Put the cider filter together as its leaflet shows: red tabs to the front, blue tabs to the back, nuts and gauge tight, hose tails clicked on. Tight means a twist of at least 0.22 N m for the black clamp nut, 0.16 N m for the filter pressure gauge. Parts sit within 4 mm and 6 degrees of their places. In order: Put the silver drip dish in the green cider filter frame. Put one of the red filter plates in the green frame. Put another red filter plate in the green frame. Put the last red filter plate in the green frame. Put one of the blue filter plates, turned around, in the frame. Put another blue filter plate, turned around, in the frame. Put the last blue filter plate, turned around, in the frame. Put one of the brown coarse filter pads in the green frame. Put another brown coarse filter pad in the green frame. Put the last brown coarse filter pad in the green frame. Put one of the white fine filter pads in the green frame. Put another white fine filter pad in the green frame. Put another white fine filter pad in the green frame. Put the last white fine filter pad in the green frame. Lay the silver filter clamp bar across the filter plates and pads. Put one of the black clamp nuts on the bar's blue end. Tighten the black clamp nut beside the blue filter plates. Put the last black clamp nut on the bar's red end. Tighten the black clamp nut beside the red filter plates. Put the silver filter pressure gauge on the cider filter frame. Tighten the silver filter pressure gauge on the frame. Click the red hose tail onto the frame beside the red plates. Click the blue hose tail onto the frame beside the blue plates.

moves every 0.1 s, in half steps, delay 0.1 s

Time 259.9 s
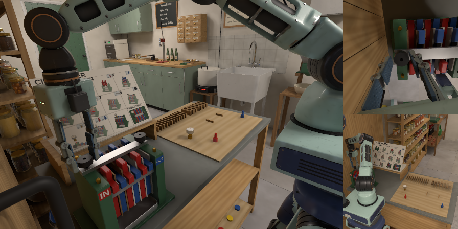C522 R446565341500600500534500594044e522469376

R503500499501388498500e492522525
R500502500500388500500
R499502502498388499500
R500500500501390498500
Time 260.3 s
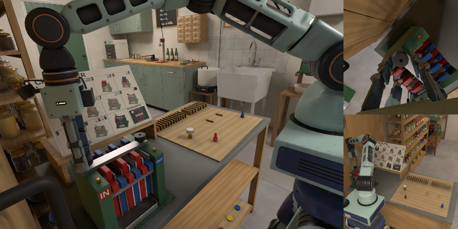C522 R446565341501600500452500588044e521474380

R500500500500390500500e494522519
R501500498500390500500
R500500500500390500500
R500500500500386500500
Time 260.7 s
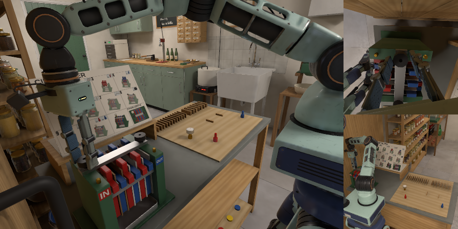C522 R446565341501600501403501523044e520478384

R500500500500388500500e495524517
R500500500500388500500
R500502500501390498500
R500500500500390500500e494520513
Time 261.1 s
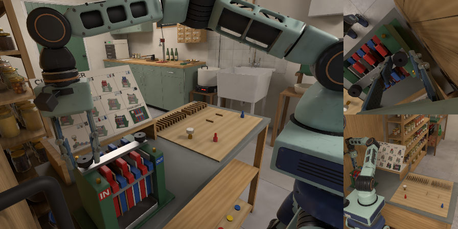C522 R446565341501600501419501442044e519482387

R500500500500388500500
R502500501500396500500
R500500500500436500500
R500500500500478500500
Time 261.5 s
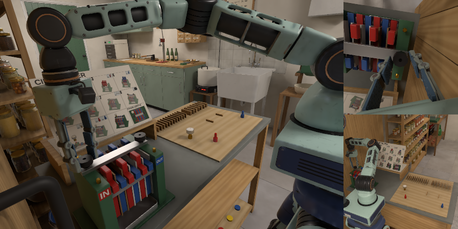C522 R446565341500600501475501403044e518485389

hold
R500500500500500500500
hold
R500500500500500500460
R500500500500500500460
R500500500500500500460
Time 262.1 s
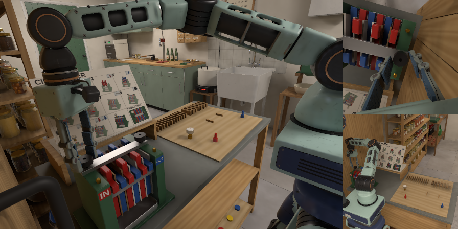C522 R446565341500600501477501403038e518485389

R500500500500500500462
hold
hold
R501500498500508500500
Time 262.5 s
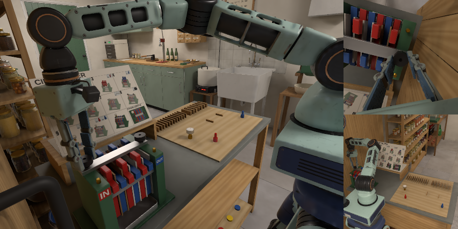C522 R446565342500600501477501403033e518485389

R501500498500548500500e501498498
R501500498500590500500
R499502497500608500500
R499502497500612500500e504484489
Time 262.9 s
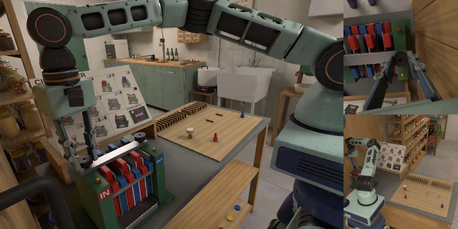C522 R446565342501600501429501430032e519483387

R499502497500612500500
R499502497500610500500
R499502497499612502500e504480489
R499502497502612501500
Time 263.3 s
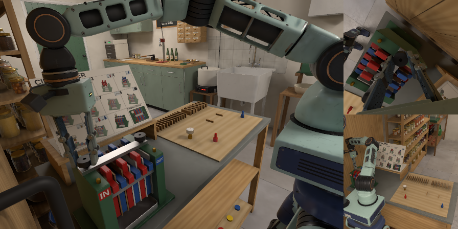C522 R446565342501600500400501506032e519479385

R499502497502612501500
R499502497501612503500e505482485
R499502497501610503500
R499502497502610501500
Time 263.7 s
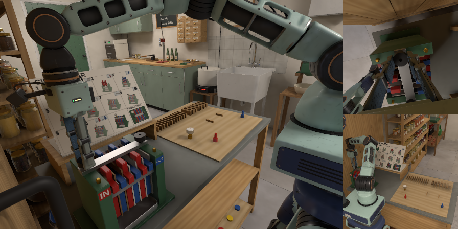C522 R446565342501600500439501579032e520475382

R499502497502612501500
R499502497502612501500e505480478
R499502497502614501500
R499502497502614501500
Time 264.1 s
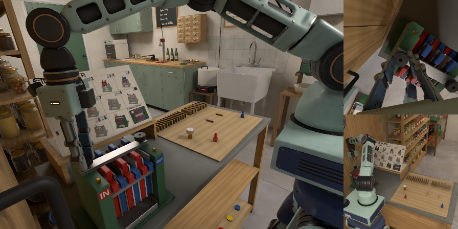C522 R446565342501600499519501598032e522470377

R499502497502610501500e504484474
R499502497503612499500
R499502497503612499500
R499502497503612499500
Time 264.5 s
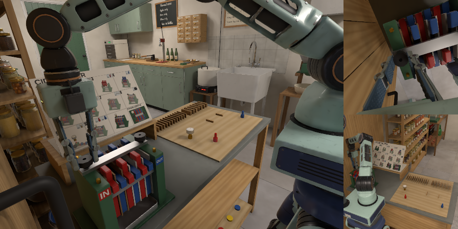C522 R446565342500600499586500551032e523466372

R499502497503612499500e502490473
R499502497501610498500
R499502497500612500500
R499502497500614500500
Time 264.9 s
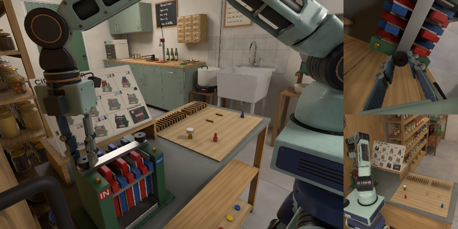C522 R446565341500600500595500470032e524463366

R499502497500612500500
R499502497500604500500e503496478
R501502498500564500500
R501502498500524500500
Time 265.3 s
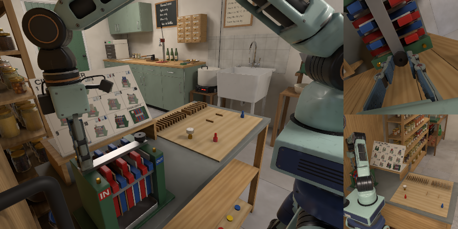C522 R446565342500600501553500415032e525462361

hold
hold
R501502498500498500511
hold
hold
R501502498500500500500
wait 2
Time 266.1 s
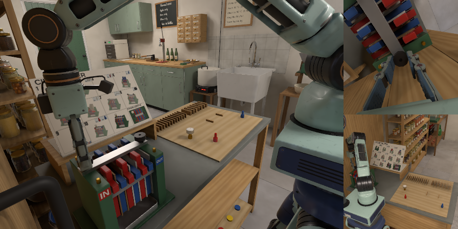C522 R446565342500600501552501414032e525462361

hold
hold
R499500502500492500500
R499500502500452500500
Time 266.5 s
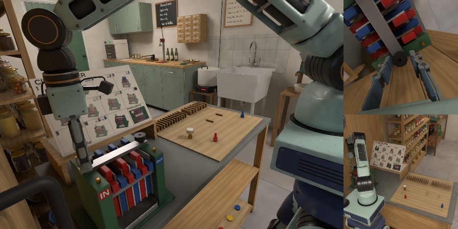C522 R446565341500600501553500415044e525462361

R500500500500410500500
R500500500500390500500
R500500500501388498500
R499502502501386498500e492516533
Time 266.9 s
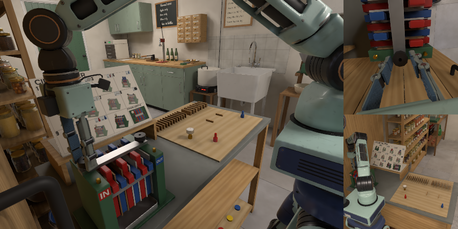C522 R446565341500600501594500466044e524464365

R497500501498388499500
R499500502498390499500
R501500498500386500500
R501500498500388500500e493518527
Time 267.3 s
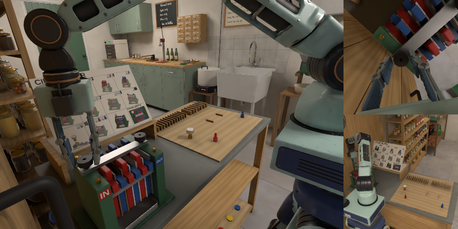C522 R446565341500600500588500548044e523467372

R500500500501388498500
R499500502501386498500
R500502500500386500500
R500500500498386499500e494520525
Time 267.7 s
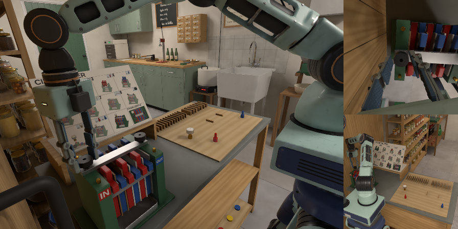C522 R446565341501600501520499598044e522470377

R502500501501388498500
R499500502500388500500e493522523
R500502500500388500500
R500500500500388500500
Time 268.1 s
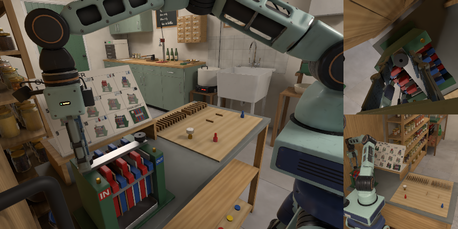C522 R446565341501600500440500580044e520475382

R501500498501388498500e495524517
R500500500500388500500
R499502502500388500500
R500500500500386500500
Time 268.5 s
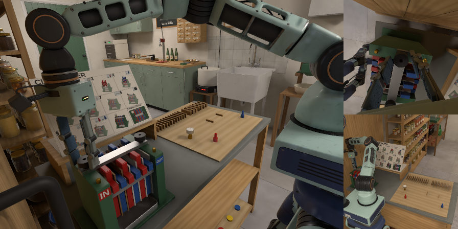C522 R446565341501600501400501507044e519479385

R501500498501394498500e496522513
R500500500501434498500
hold
hold
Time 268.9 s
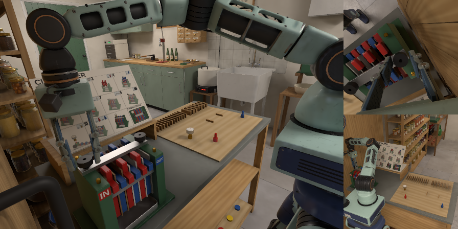C522 R446565341501600501415502448044e518483387

hold
R500500500500500500460
R500500500500500500460
R500500500500500500460
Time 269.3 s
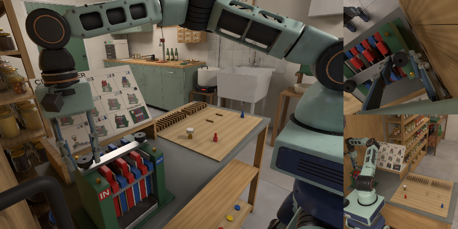C522 R446565341501600501415502448038e518482387

R500500500500500500462
hold
hold
R498500499499508502500
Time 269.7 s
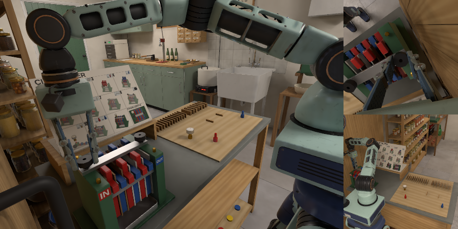C522 R446565341501600501415502448032e518482387

R498500499499548502500
R498500499499590502500
R498500499499608502500e505482491
R498500499499614502500
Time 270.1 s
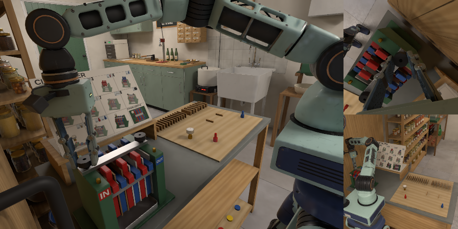C522 R446565341502600501400502501032e519480385

R500500500501614503500
R500500500501612503500e506480487
R500500500502612501500
R501500498502612501500
